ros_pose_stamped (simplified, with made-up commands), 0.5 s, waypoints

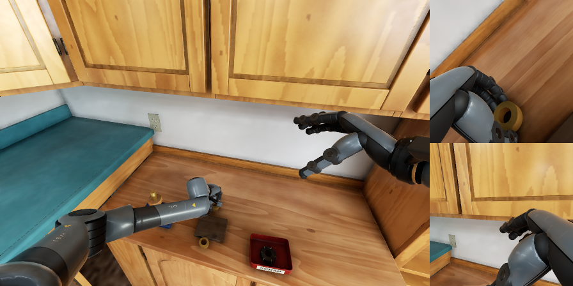R 479 -46 514, 19 75 -64, 92 9 38, 96, tips 17 -13 122, 29 106 123, 6 107 125, -18 107 121. L 661 205 18, 0 0 -100, -99 13 0, 40, tips 17 -16 124, 26 -76 125, 6 -70 125, -13 -41 66. Base. Camera 135 28 722, 79 26 -55, 31 -95 0
right_pose: {position: {x: 0.4786, y: -0.0456, z: 0.5139}, orientation: {x: -0.549, y: -0.719, z: -0.392, w: 0.166}}
right_gripper: {position: 0.0960}
right_thumb: {thumb_x: 0.0168, thumb_y: -0.0127, thumb_z: 0.1219}
right_index: {index_x: 0.0291, index_y: 0.1060, index_z: 0.1235}
right_middle: {middle_x: 0.0056, middle_y: 0.1070, middle_z: 0.1246}
right_ring: {ring_x: -0.0180, ring_y: 0.1068, ring_z: 0.1211}
left_pose: {position: {x: 0.6608, y: 0.2053, z: 0.0178}, orientation: {x: -0.661, y: 0.751, z: 0.000, w: 0.001}}
left_gripper: {position: 0.0399}
left_thumb: {thumb_x: 0.0165, thumb_y: -0.0164, thumb_z: 0.1235}
left_index: {index_x: 0.0261, index_y: -0.0755, index_z: 0.1248}
left_middle: {middle_x: 0.0056, middle_y: -0.0699, middle_z: 0.1248}
left_ring: {ring_x: -0.0131, ring_y: -0.0405, ring_z: 0.0663}
base: {forward: 0.0000, left: 0.0000, turn_left: 0.000}

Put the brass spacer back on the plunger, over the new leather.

right_pose: {position: {x: 0.4785, y: -0.0456, z: 0.5140}, orientation: {x: -0.549, y: -0.719, z: -0.392, w: 0.166}}
left_pose: {position: {x: 0.6610, y: 0.2056, z: 0.0179}, orientation: {x: -0.661, y: 0.750, z: -0.001, w: 0.001}}
left_gripper: {position: 0.0225}
left_thumb: {thumb_x: 0.0168, thumb_y: -0.0260, thumb_z: 0.1225}
left_index: {index_x: 0.0260, index_y: -0.0702, index_z: 0.1247}
left_middle: {middle_x: 0.0056, middle_y: -0.0667, middle_z: 0.1238}
left_ring: {ring_x: -0.0132, ring_y: -0.0406, ring_z: 0.0622}
